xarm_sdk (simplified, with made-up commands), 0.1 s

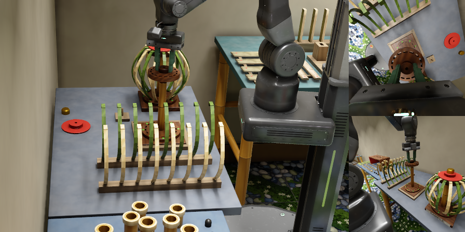R 444 87 1017, 0 0 -100, 98 -21 0, 33. Base. Camera 410 1807 1742, 0 -89 -46, -100 -2 5
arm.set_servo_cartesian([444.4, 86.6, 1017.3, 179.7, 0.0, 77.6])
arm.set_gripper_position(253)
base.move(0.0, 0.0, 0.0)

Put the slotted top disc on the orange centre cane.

arm.set_servo_cartesian([444.8, 86.1, 1011.9, 179.7, 0.0, 77.6])
arm.set_gripper_position(0)
base.move(0.1, 0.2, 0.0)
